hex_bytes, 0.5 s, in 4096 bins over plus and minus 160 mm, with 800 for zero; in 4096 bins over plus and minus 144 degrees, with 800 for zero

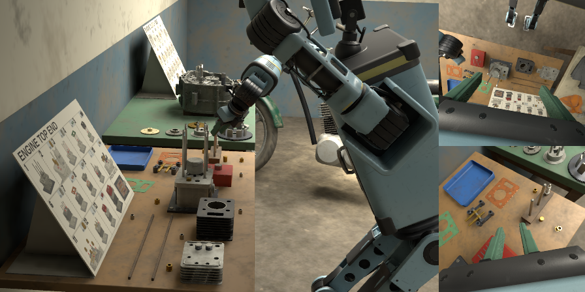R 15 610 1964, -46 78 43, 69 0 72, 30. L 102 232 1622, 0 100 0, -5 0 -100, 110. Base. Camera 760, 1 32 95, 100 -3 0

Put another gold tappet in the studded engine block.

723C35C1C88C826753BB4800800800800800800000800800800
